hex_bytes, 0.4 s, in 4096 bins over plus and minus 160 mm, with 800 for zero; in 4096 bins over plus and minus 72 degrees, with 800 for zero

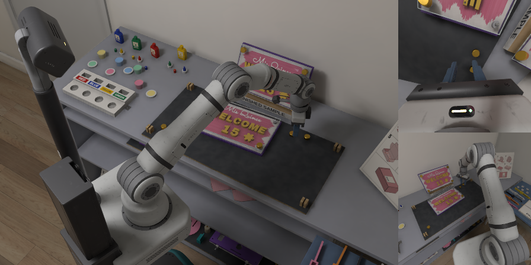R 307 1406 1263, 0 100 0, 15 0 99, 36. Base. Camera 1487, -3 74 67, 100 5 0

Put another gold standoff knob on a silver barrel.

6158D087C7FD7FC3CEAC5800800800
